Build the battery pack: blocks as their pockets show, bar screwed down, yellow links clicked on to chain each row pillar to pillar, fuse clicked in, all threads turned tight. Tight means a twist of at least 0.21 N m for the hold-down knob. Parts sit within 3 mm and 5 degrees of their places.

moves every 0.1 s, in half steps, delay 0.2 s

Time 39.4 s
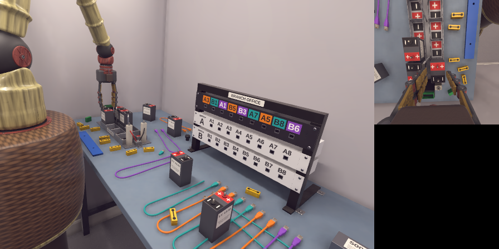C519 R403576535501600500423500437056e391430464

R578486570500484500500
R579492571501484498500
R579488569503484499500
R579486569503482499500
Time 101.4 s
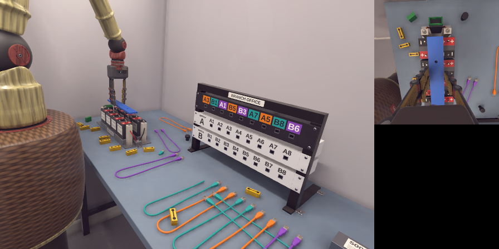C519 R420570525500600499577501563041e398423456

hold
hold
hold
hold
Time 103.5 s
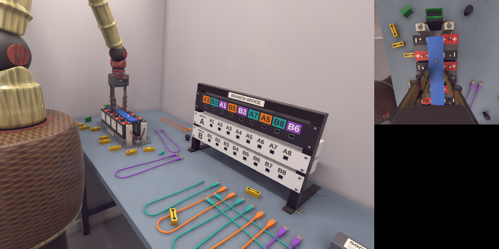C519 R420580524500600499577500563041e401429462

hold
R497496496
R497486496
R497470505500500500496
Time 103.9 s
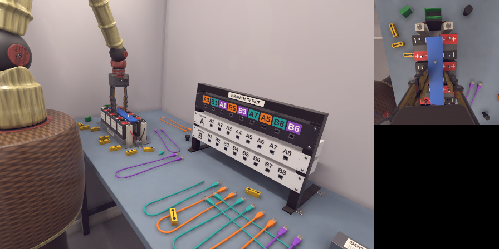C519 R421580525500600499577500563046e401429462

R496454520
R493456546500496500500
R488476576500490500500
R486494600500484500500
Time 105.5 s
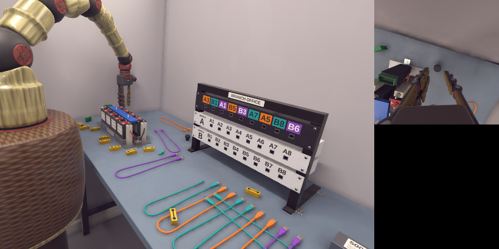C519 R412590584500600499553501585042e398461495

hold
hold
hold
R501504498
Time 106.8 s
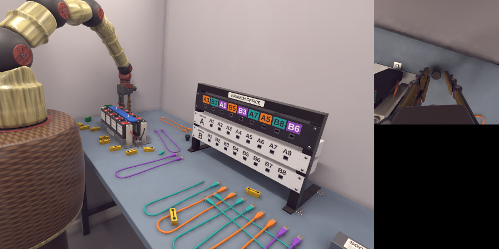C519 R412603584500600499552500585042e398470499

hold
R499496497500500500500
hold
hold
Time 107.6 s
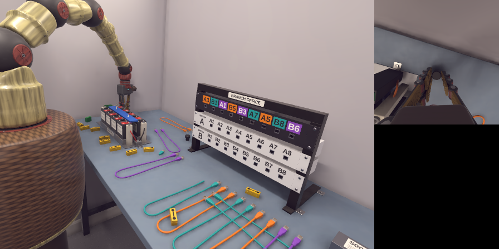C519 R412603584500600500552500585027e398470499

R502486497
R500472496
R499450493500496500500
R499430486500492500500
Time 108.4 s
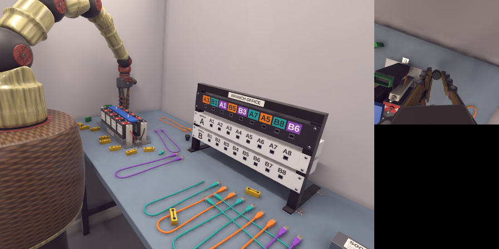C519 R412590581500600500548500588026e398460494

R504430411497476501500
R504442402497476501500
R504456395497476501500
R503462392497476501500
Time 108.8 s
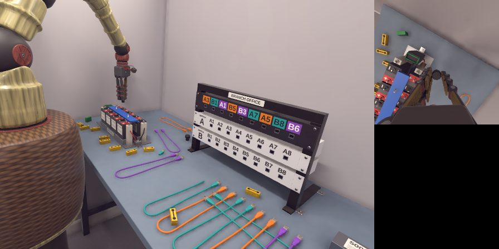C519 R413573567500600501533499595026e397442481

R504466390497478501500
R504470395498478499500
R504490411498482499500
R503512433498488499500
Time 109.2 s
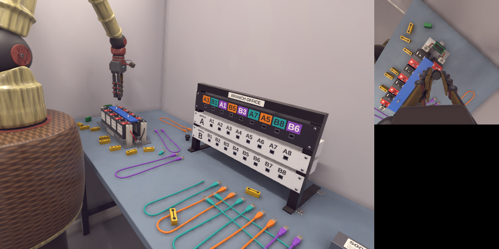C519 R414565546500600501517499599026e396428466

R502524463
R502520485
R501512494
R498506495
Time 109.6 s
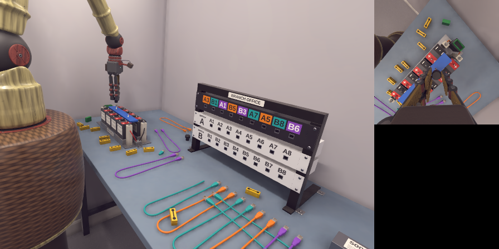C519 R414566532500600500507500600026e396424458

hold
hold
hold
hold
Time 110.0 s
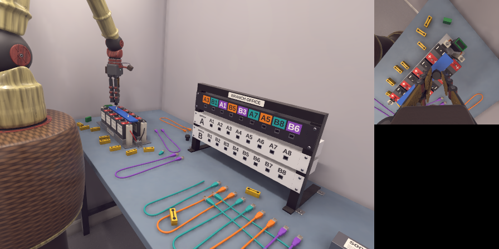C519 R414568532500600500508500600026e396425459

R503504499
R504512497
R504518497
R501518498
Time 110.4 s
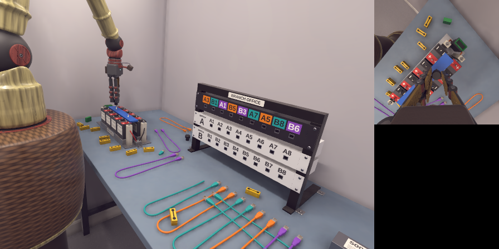C519 R414569532500600500508500600026e396425459

R501514498
R499514497
R501510498
hold
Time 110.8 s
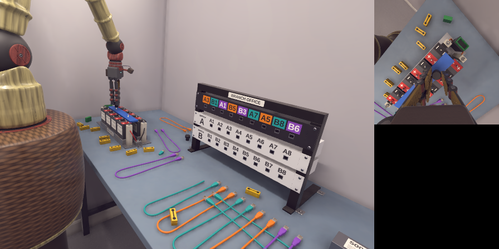C519 R415572532500600500508500600026e397427461

hold
R501500498500546500500
R501500498500592500500
R502500497502616501500
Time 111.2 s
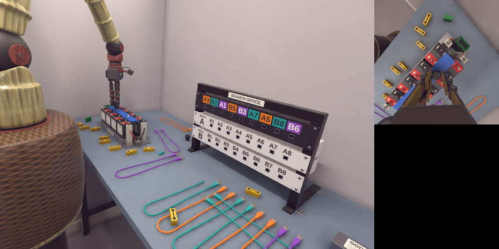C519 R414573532500600500508500600026e397428462

R502500497502618501500
R501500498500620500500
R501500498500620500500
R501500498500620500500
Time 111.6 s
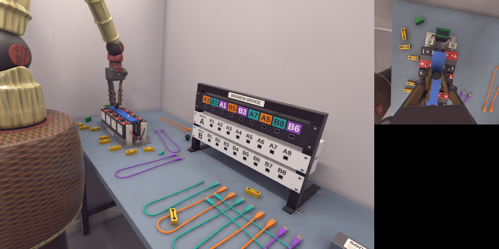C519 R414573532500600500571500571026e397428462

R501500498500620500500
R501500498500620500500
R501500498500620500500
R501500498500620500500
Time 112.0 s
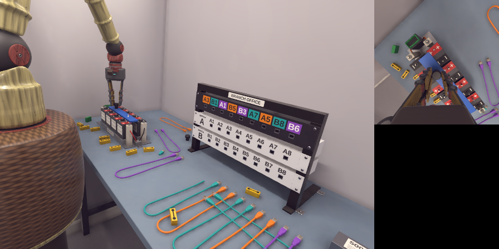C519 R414574532500600500600500495026e397428462

R502500497500620500500
R502500497500620500500
R502500497500620500500
R502500497500620500500
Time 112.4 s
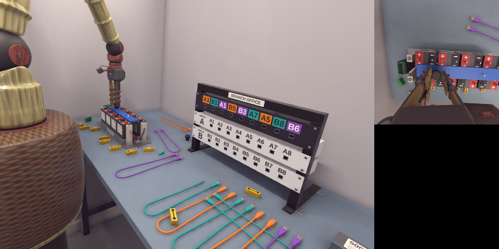C519 R414574532500600500563500422026e397428462

R502500497500620500500
R501500498500620500500
R501500498500620500500
R502500497500620500500
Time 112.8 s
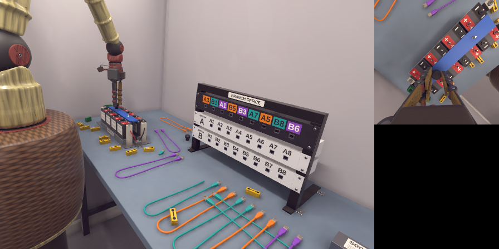C519 R414574532500600500485500401026e397428462

R502500497500620500500
R502500497500620500500
R502500497500612500500
R502500497500574500500
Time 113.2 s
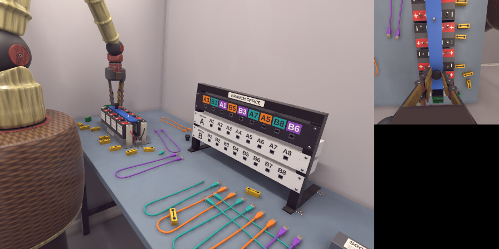C519 R414574532500600500416500445026e397428462

hold
hold
hold
R502500497500502500510
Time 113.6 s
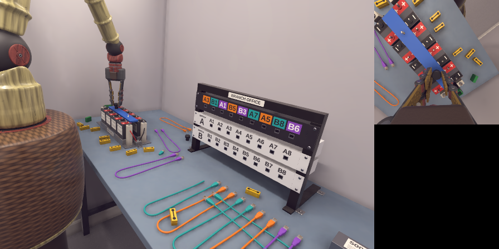C519 R414574532500600500400500495026e397428462

hold
R502500497500500500500
hold
hold
hold
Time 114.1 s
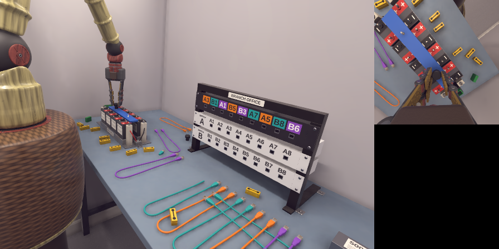C519 R414574532500600500400500496027e397428462

R497494496500476500500
R499494497500434500500
R499496497502400501500
R501496498502386501500
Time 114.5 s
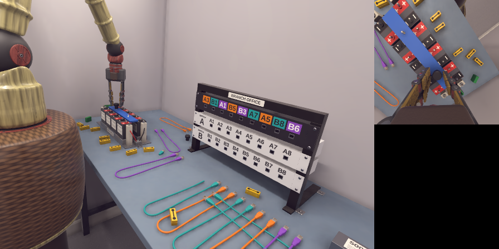C519 R415574532500600499400500490036e397428462

R502496497500386500500
R501494498500386500500
R499496497500386500500
R499496497500384500500
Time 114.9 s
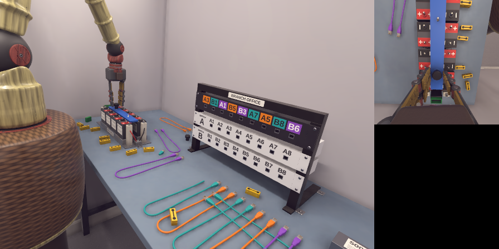C519 R415574532500600500433500425036e397428462

R500496496500384500500
R500496496502386501500
R500496496502386501500
R501496498500386500500
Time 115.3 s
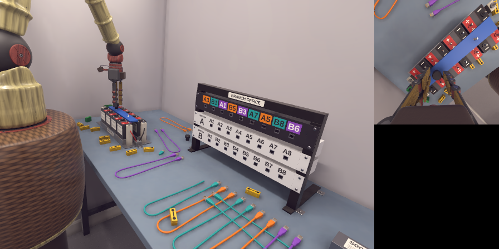C519 R414574532500600499508499400036e397428462

R501496498501386498500
R501496498500386500500
R500496496500386500500
R499496497500386500500
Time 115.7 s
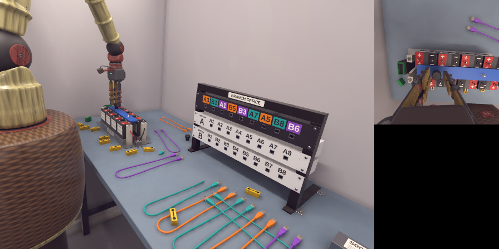C519 R415574532500600500578500437036e397428462

R499496497502386501500
R499496497502386501500
R502496497501386498500
R502496497501384498500
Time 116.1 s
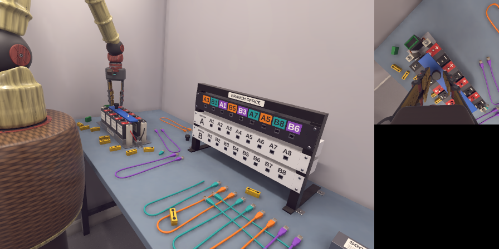C519 R414574532500600500599500512036e397428462

R499496497500384500500
R499496497500386500500
R499496497500386500500
R501496498500386500500
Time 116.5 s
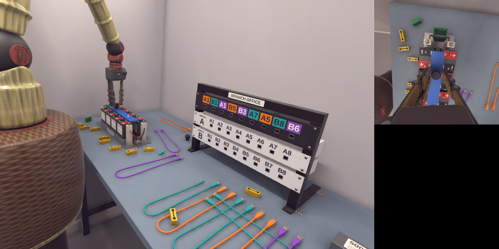C519 R415573532500600500559500581036e397428461

R499496497500386500500
R501496498502386501500
R499496497502386501500
R502496497502386501500
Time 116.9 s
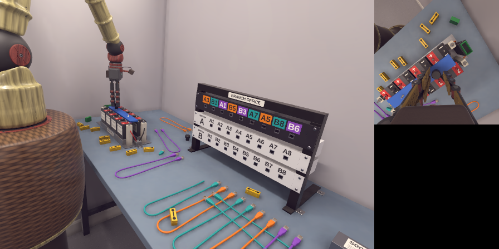C519 R415573532500600499483501599036e397428462

R500496496501410498500
R500496496501452498500
hold
hold
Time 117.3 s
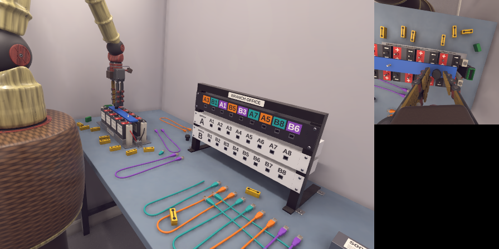C519 R415573532500600500420500560036e397428461

R501498498499502502477
hold
R501496498500500500500
hold
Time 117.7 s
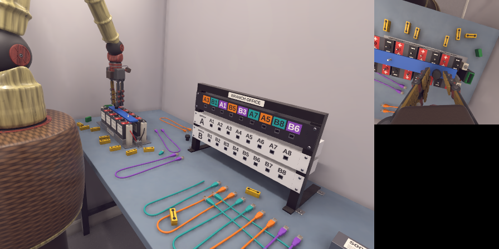C519 R415573532500600500417500555036e397428461

hold
hold
hold
R500498496
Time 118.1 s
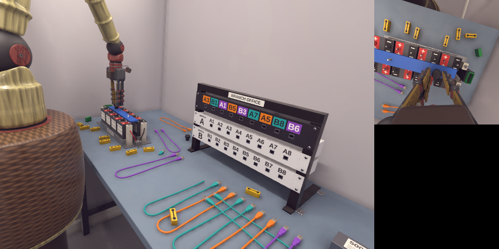C519 R415573532500600500417500555029e397428461

hold
hold
R500498496500524500500
R500498496500568500500
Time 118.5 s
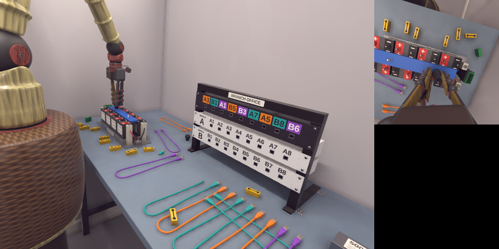C519 R415573532500600500417500555026e397428461

R500498496500600500500
R499498497500612500500
R499498497500614500500
R499498497500616500500
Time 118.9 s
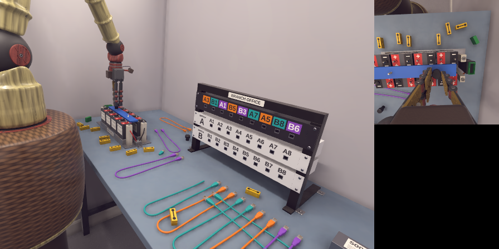C519 R415573532500600500445500583026e397428461

R498498499500616500500
R498498499500616500500
R498498499500614500500
R499498502502614501500
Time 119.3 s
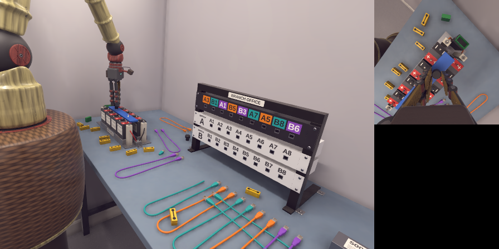C519 R415573532500600500522500598026e397428461

R499498502502614501500
R499498502502616501500
R501498503502616501500
R501498503502616501500
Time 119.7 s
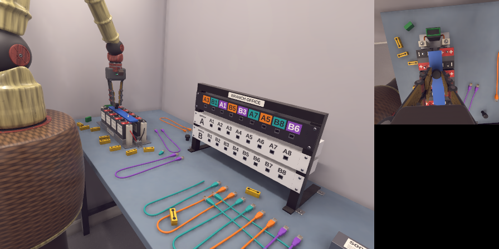C519 R415573532500600499586500552026e397428461

R501498503502614501500
R503498504500614500500
R503498504500616500500
R503498502503616499500
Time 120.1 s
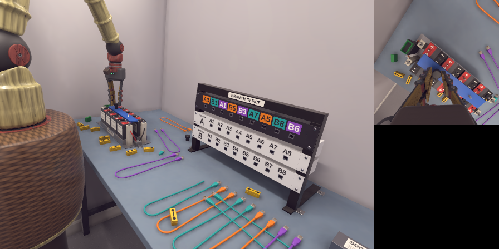C519 R414573532500600499596500473026e397428461

R503498502503614499500
R503498502501614498500
R503498502501616498500
R504498500501616498500
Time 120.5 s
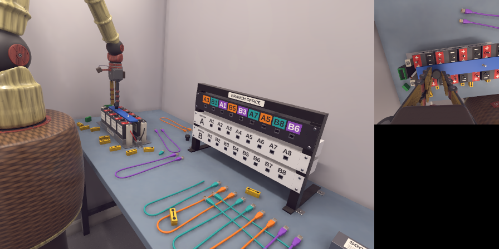C519 R414573532499600499547500412026e397428462

R504498500501614498500
R505498498501614498500
R505498498498614499500
R505498498498616499500
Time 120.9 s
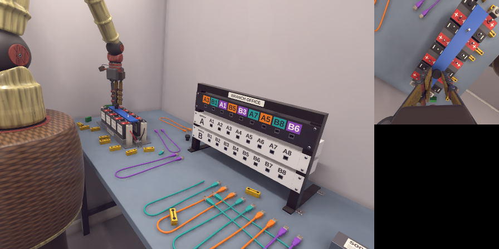C519 R414573532499600500468500405026e397428461

R504498497498614499500
R504498497500614500500
R504498497500590500500
R502498497500548500500
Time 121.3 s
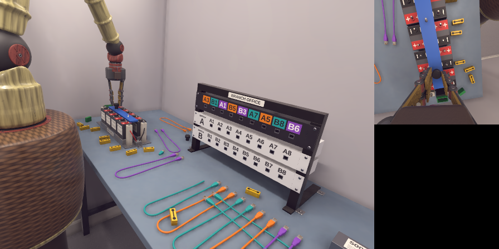C519 R414573532500600500410500457026e397428461

hold
R502498497
hold
R502498497500500500510
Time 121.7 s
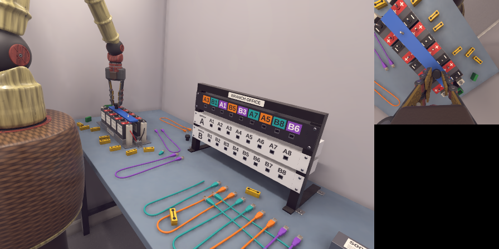C519 R414573532500600500400500498026e397428461

hold
hold
hold
hold
R502496497
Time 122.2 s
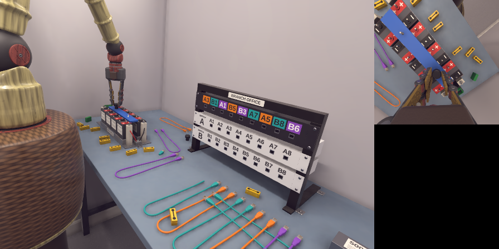C519 R414573532500600500400500498026e397428461

hold
hold
R499496497500474500500
R499496497500432500500
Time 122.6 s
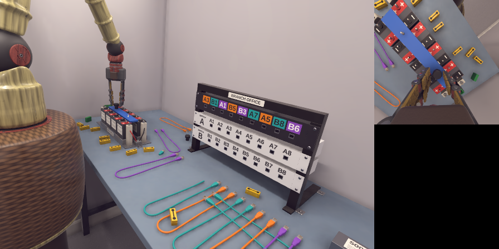C519 R415574532500600500400500498036e397428461

R499498497500400500500
R499498497500388500500
R502496497500386500500
R502496497501386498500
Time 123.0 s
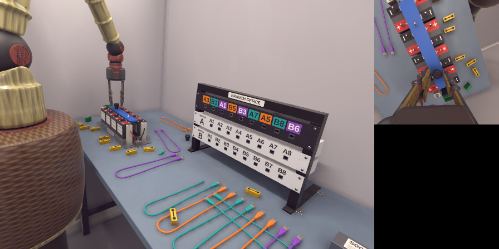C519 R414573532500600500409500459036e397428461

R501496498502386501500
R499496497502386501500
R499496497500386500500
R500496496501384498500
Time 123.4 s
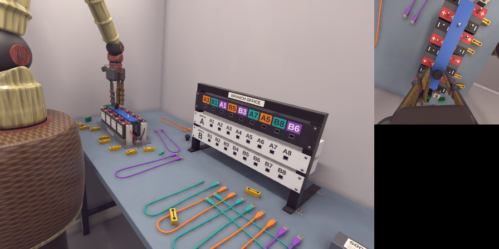C519 R415574532500600500466500406036e397428461

R500496496500384500500
R502496497500386500500
R501498498500386500500
R499498497500386500500
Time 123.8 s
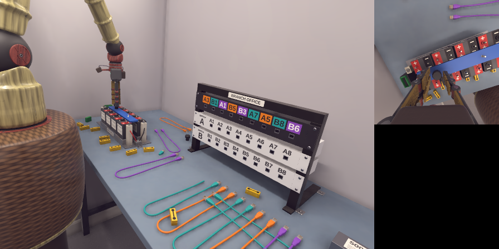C519 R415573532500600500545500411036e397428461

R499496497500386500500
R499496497500386500500
R501496498502386501500
R501496498502386501500
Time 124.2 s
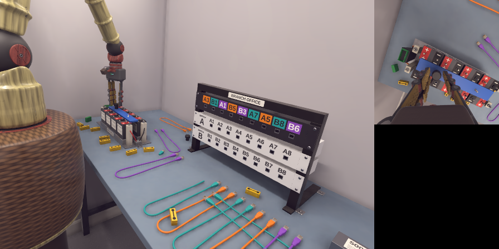C519 R415574532500600499596500471036e397428461

R502496497501386498500
R500496496501384498500
R497498496500384500500
R499496497500386500500
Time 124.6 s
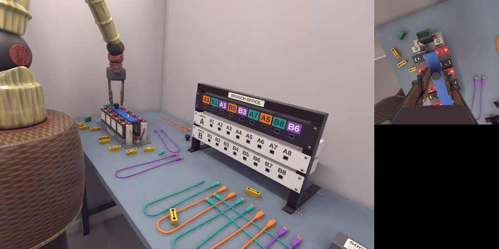C519 R415573532500600500587500549036e397428461

R501496498500386500500
R501496498502386501500
R500496496502386501500
R500496496500386500500
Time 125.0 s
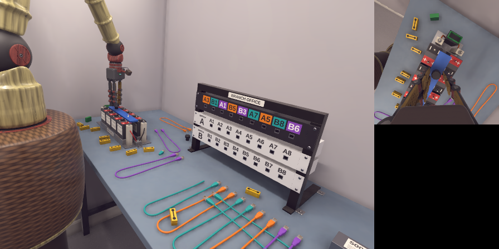C519 R415573532500600499525501597036e397428461

R499496497501386498500
R499498497501386498500
R499498497500410500500
R501496498500452500500
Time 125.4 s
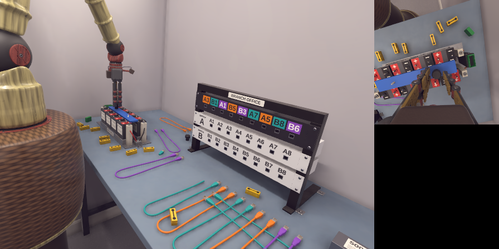C519 R415573532500600500447500585036e397428461

hold
hold
R500496496502502501477
hold
